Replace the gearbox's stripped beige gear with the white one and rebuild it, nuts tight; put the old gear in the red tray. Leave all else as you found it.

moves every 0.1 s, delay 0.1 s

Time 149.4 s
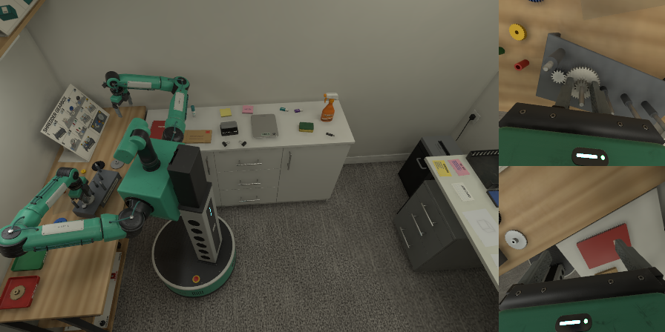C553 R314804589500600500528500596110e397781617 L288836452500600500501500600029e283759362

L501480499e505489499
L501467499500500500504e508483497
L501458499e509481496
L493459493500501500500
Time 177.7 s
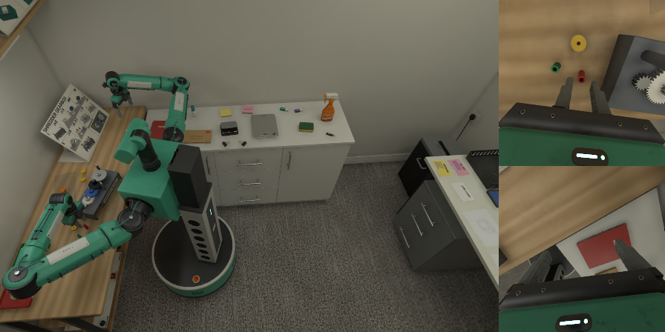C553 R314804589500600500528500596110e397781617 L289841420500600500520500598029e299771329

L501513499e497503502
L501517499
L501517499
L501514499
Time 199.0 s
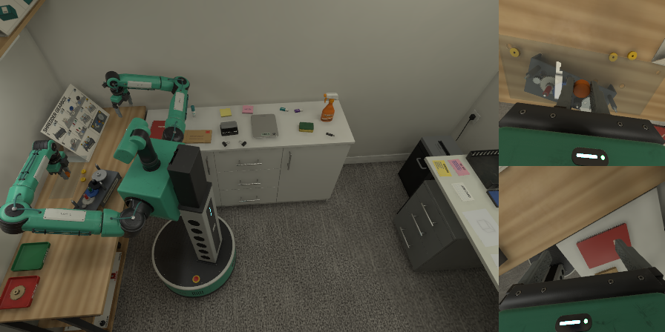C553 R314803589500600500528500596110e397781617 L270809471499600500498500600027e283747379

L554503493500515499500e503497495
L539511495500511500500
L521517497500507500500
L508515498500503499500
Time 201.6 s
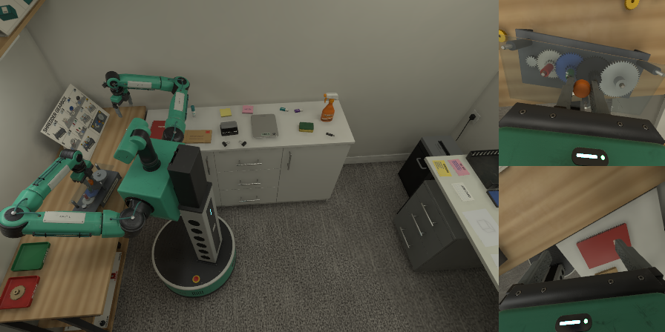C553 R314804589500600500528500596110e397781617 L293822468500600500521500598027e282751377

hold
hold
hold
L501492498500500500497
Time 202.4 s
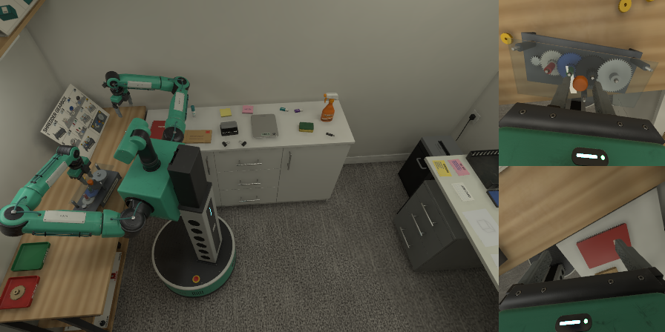C553 R314803589500600500528500596110e397781617 L291815470500600500525500597036e283748377

L465491538500519500500e491509537
L463498541500519500500e490514542
L462500542501519501500e492515544
L462504541501520501500e494515545
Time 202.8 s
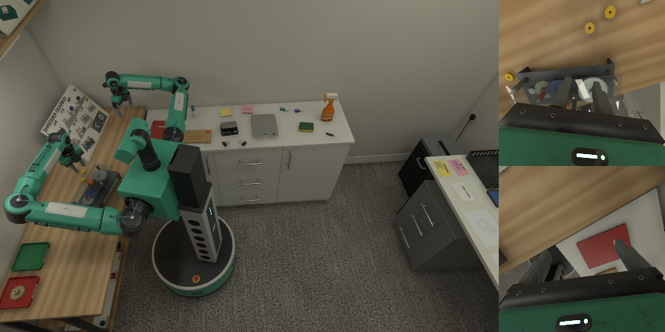C553 R314804589500600500528500596110e397781617 L276811486501600500550500586036e280751391

L463510540500520501500
L466520537500519501500
L470532533501519501500
L477542525501517501500
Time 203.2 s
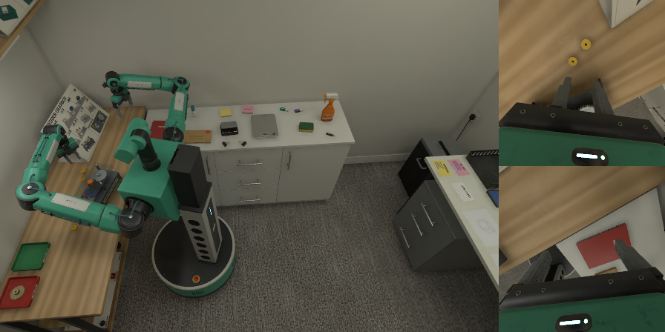C553 R314804589500600500528500596110e397781617 L261817503501600499572500569036e278759410

L484550516501514501500e496531523
L491548508500509501500
L497538503500504501500
L500524500
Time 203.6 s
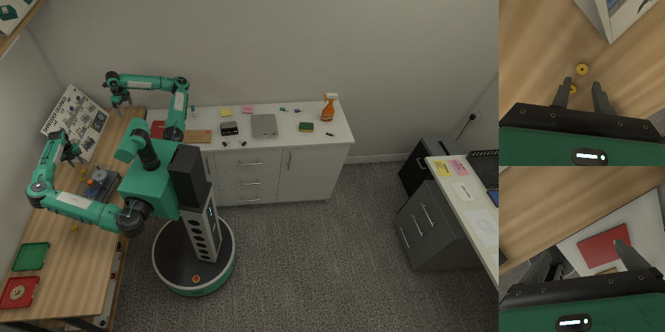C553 R314804589500600500528500596110e397781617 L255836510501600499583500555036e277771419

L501511499501500501500
hold
hold
hold
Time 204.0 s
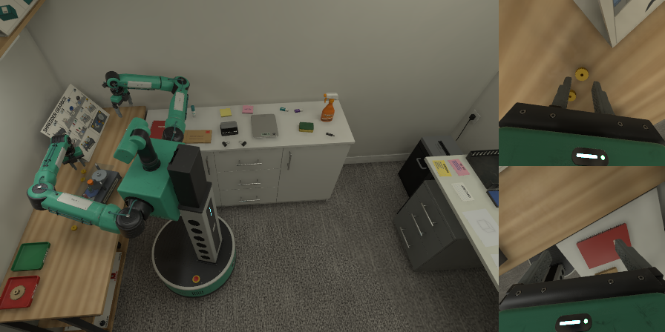C553 R314804589500600500528500596110e397781617 L255841510500600500584500555036e276775420

hold
L500507499
L500516499
L500523499
L501523499e500510504
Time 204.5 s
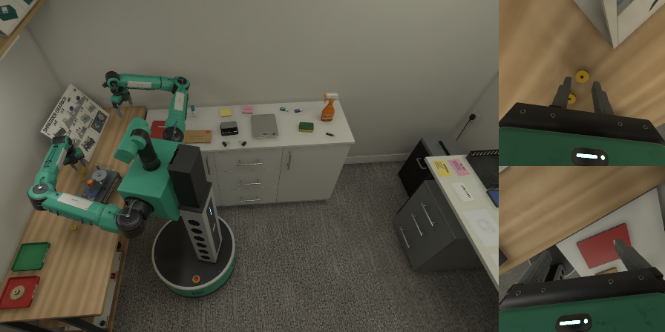C553 R314804589500600500528500596110e397781617 L255844510500600500584500555036e276777420

L501517499e500508504
L501511499
L501506499
hold
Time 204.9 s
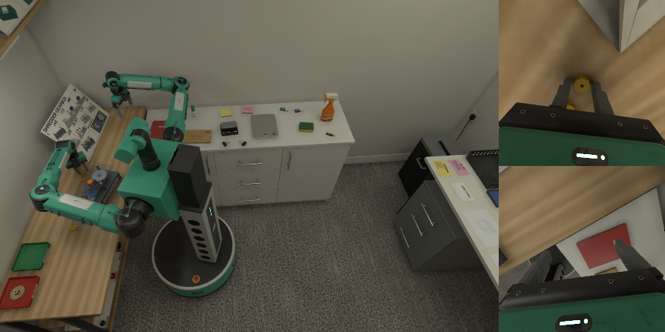C553 R314803589500600500528500596110e397781617 L255852510500600500584500555036e276780420

hold
L500499499500500500464
hold
L501499499
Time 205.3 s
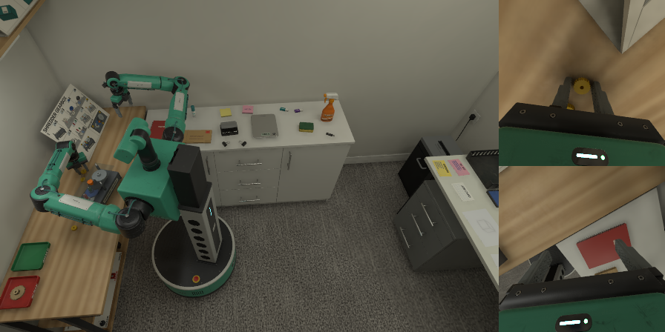C553 R314804589500600500528500596110e397781617 L255853510500600500584500555027e276781421

hold
hold
hold
L501486499
L501472499500498500500
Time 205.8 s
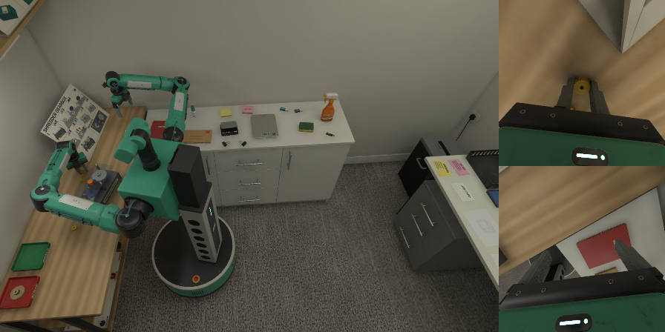C553 R314804589500600500528500596110e397781617 L255853510500600500584500555026e276781421

L501457499500488500500e504476500
L502450498500475500500
L505446497500462500500
L510448496500453500500e508468496
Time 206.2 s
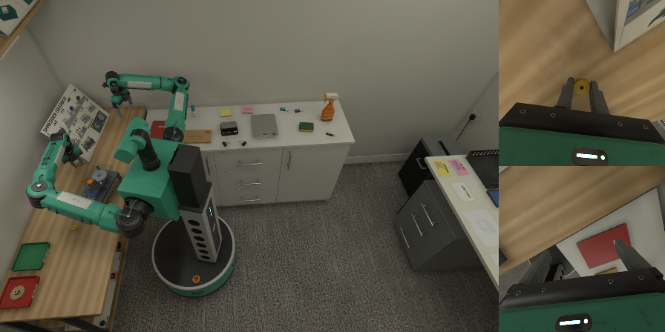C553 R314804589500600500528500596110e397781617 L255835510500600500568500574026e277772420

L518451493500449500500e509465494
L527456490500449500500e509465490
L537465487501449500500e509467485
L544474485501448500500e511467484
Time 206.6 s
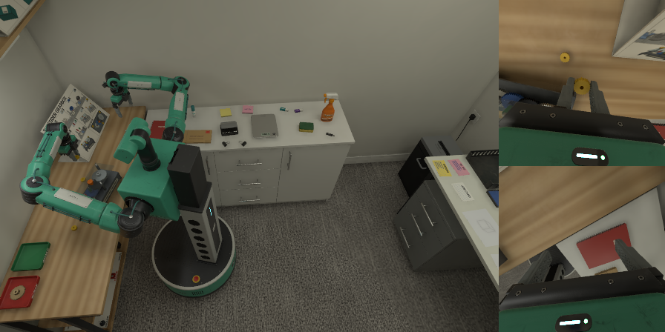C553 R314803589500600500528500596110e397781617 L264816507499600500501500600026e280757416

L548485483500448499500e512470485
L547493484500450499500e512472487
L539499487501459499500e510478491
L528502490501470499500
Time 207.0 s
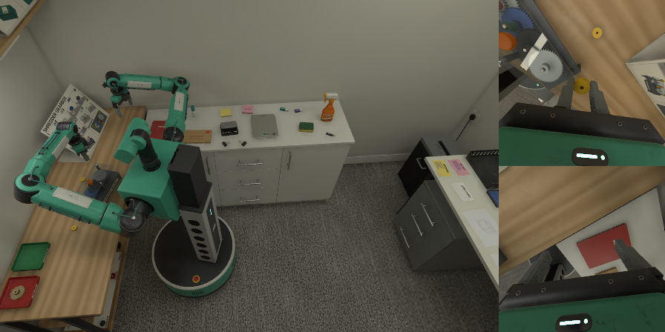C553 R314803589500600500528500596110e397781617 L283810501499600500435500576026e285743409

L515503494500484499500
L506503497
L501501499500499500500
hold
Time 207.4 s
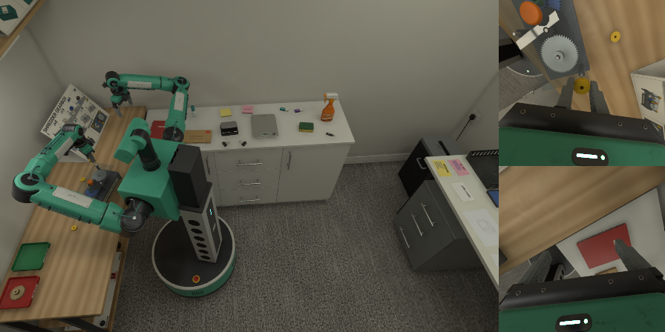C553 R314804589500600500528500596110e397781617 L288812499500600500421500561026e287739407

hold
hold
L502506500
L503513501
L502518501
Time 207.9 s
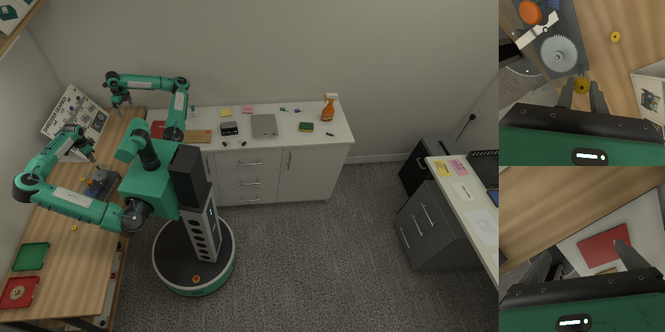C553 R314803589500600500528500596110e397781617 L288812499500600500421500561026e287739407

L501519500
L501517498
L501512498
L501506499
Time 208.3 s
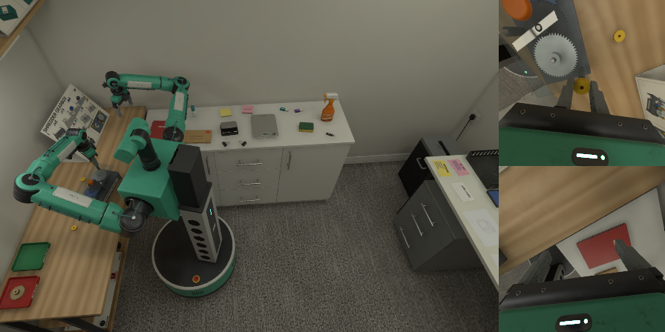C553 R314804589500600500528500596110e397781617 L288820500500600500421500561026e285743409

hold
hold
L501501498500523500500e497507501
L501501498500546501500
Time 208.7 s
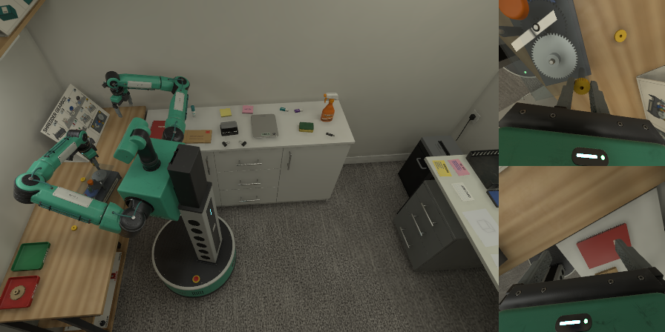C553 R314804589500600500528500596110e397781617 L288822500500600500421500561026e285744409

L501501498500556501500
L501501498500557500500e490520499
L501501498499558500500
L501501498499558500500
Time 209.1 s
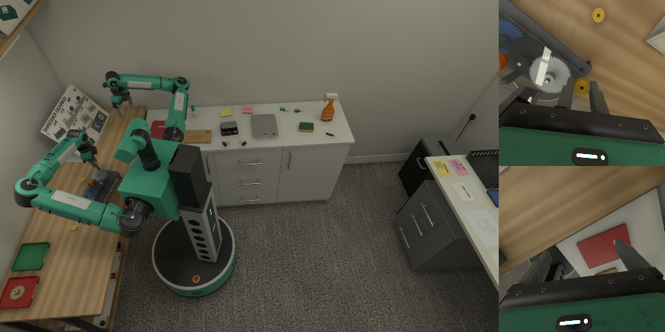C553 R314804589500600500528500596110e397781617 L288822500500600501480499598026e282750408

L501501498499557500500e493518500
L501501497499557500500
L501501497499558500500e494516501
L501501497499558500500
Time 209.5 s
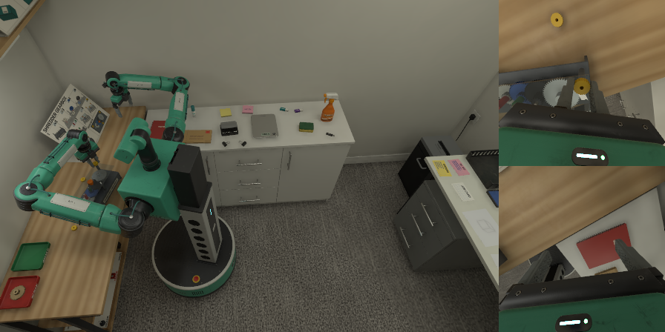C553 R314804589500600500528500596110e397781617 L288822500500600501559500581026e279757407

L501501497499558500500
L500501497499557500500e496514502
L500501496499557501500
L500501496499557501500
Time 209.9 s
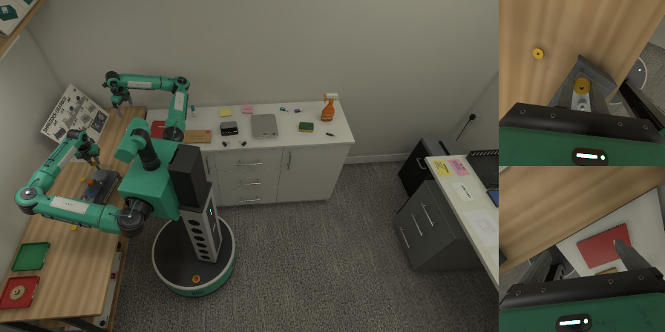C553 R314804589500600500528500596110e397781617 L289822500501600501599499512026e276763407

L500501496499558501500e497513502
L500500496499558501500e498510503
L499500497499557501500e498510503
L499500497499557501500
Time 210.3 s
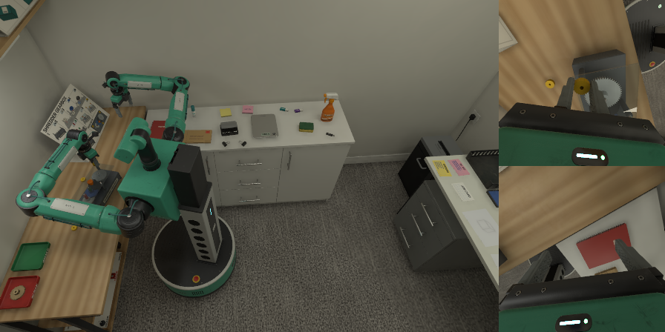C553 R314804589500600500528500596110e397781617 L289822500501600501576500435026e275768407

L499500497500558501500
L499501497500558501500e498510501
L499500497500557501500
L499500497500557501500
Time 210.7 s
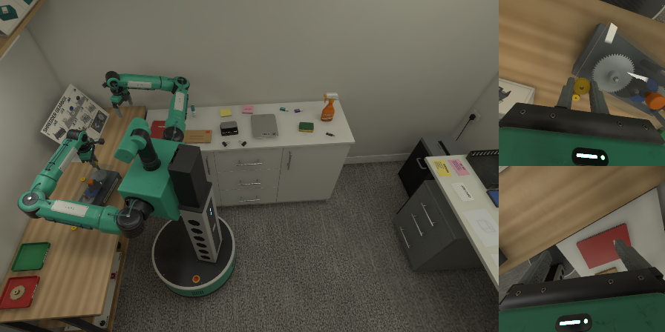C553 R314804589500600500528500596110e397781617 L289822500501600500504500400026e274773408

L499500497500557501500e499508502
L499500498500556501500
L499500498500545501500
L499500498500531501500
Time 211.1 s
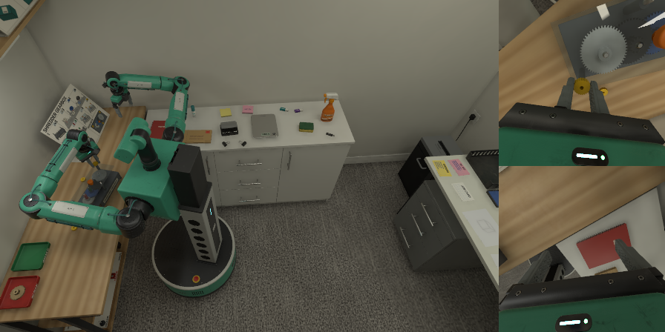C553 R314804589500600500528500596110e397781617 L289822500501600500431500428026e274776408

L499500498500516501500
hold
hold
L499500498500500501510
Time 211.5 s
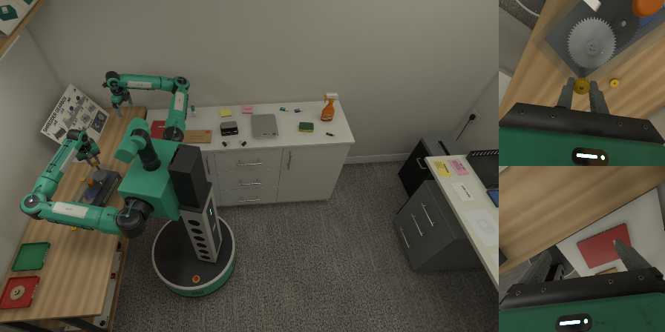C553 R314804589500600500528500596110e397781617 L289822500500600500413500451026e274777409

L499500498500500501508
hold
hold
L501499499500496500500
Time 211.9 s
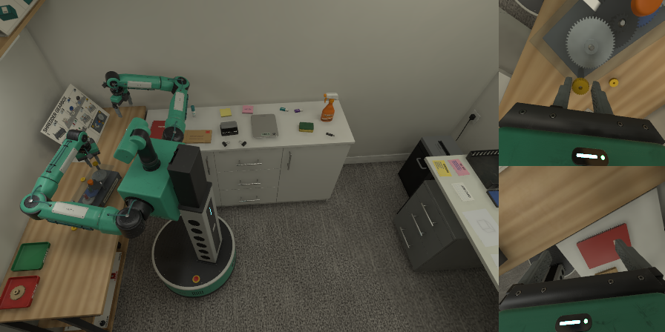C553 R314804589500600500528500596110e397781617 L288822500500600500413500451034e274777408

L501499499501477500500e501494500
L501499499501456500500
L501498499500445500500
L501499499500443500500e501493500
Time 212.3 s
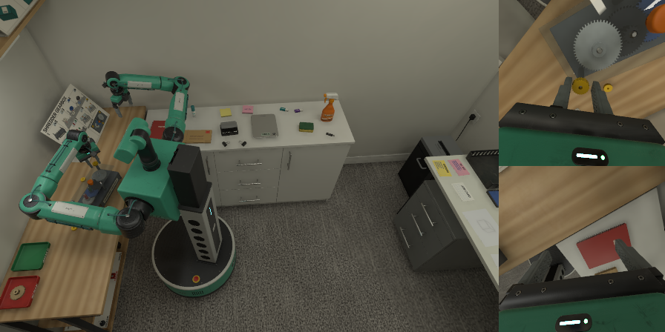C553 R314804589500600500528500596110e397781617 L288822500500600500433500426034e274775408

L501499499500443500500
L501499498501443500500e502490500
L501499499501442500500
L501499499500443500500
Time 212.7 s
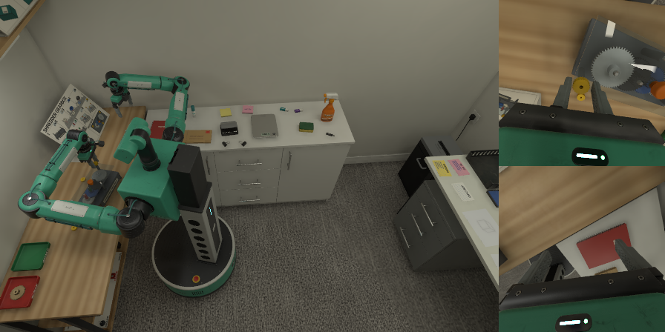C553 R314804589500600500528500596110e397781617 L288822500500600500509500400034e274772408

L501499499500443500500e502491501
L501499499501443500500
L501498499501443500500e503488500
L501499499500442499500
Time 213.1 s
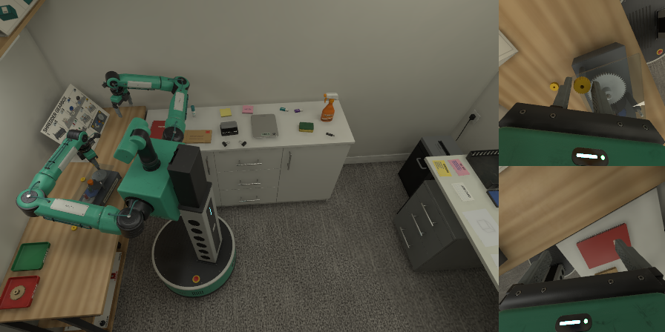C553 R314804589500600500528500596110e397781617 L288822500500600500580500439034e275768407

L501499499500442500500e503489501
L501499499500443500500e504487502
L501499499501443500500
L501499499501443500500e504487501
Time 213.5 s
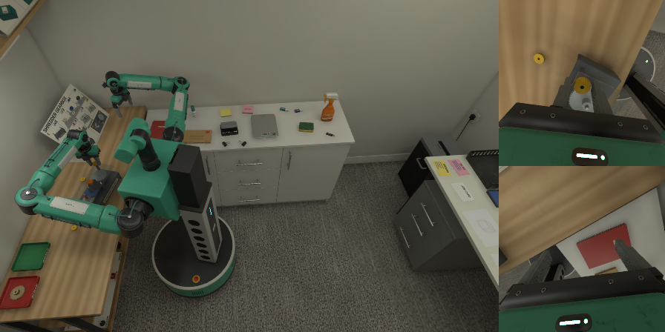C553 R314804589500600500528500596110e397781617 L288822500500600500598500518034e277762408

L501499498500442500500
L501498499500443500500e505486502
L501499499501443500500
L501499499501443500500e507484502
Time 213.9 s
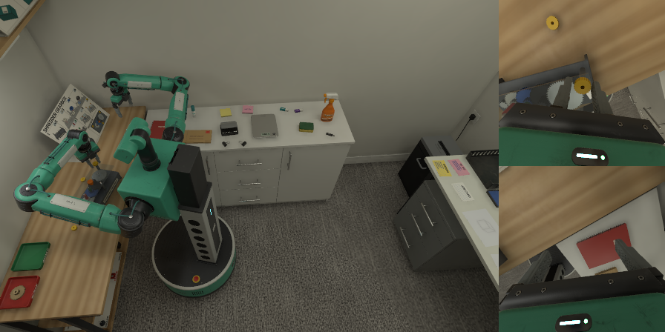C553 R314804589500600500528500596110e397781617 L289822500500600500553500585034e279757408

L501499498501442500500
L501498499501442500500
L501499499501443500500e508484504
L501499499500445500500
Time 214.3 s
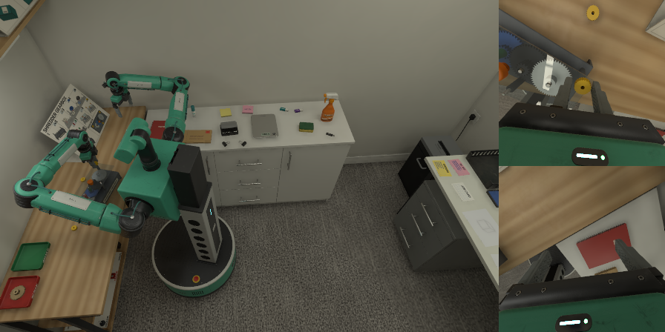C553 R314804589500600500528500596110e397781617 L289822500500600500473500596034e282750408

L501499499500459500500
L501499499501475500466
L500499499501489500500
L500499498500496500500
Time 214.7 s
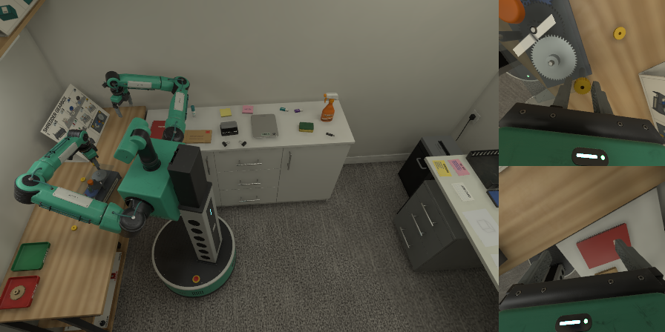C553 R314804589500600500528500596110e397781617 L289822500500600500423500564028e284745409

hold
L501499498500504500500
L501499498500523500500e497506500
L501499498499544500500
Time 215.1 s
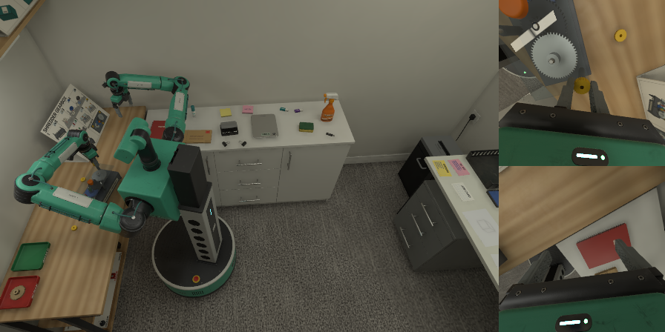C553 R314804589500600500528500596110e397781617 L289822500500600500422500562026e284745409

L501499498499555500500
L501499498500557500500e491519499
L501499498500558500500
L501499498499557500500
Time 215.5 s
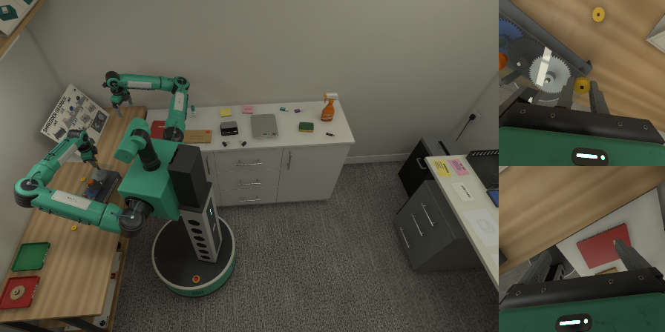C553 R314804589500600500528500596110e397781617 L289822500500600500481500598026e281751408

L501499498499557500500e493517500
L501499498499557500500
L501499498499557500500e495514501
L501499498499557500500
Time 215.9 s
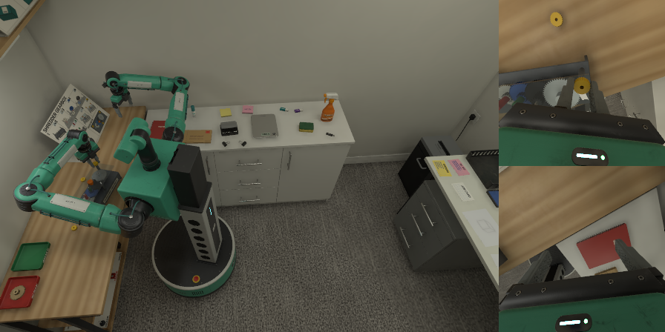C553 R314804589500600500528500596110e397781617 L289822500500600501559500580026e278758407

L501499498499557500500
L501499498499557501500e496513502
L501499498500556501500
L501499498500557501500
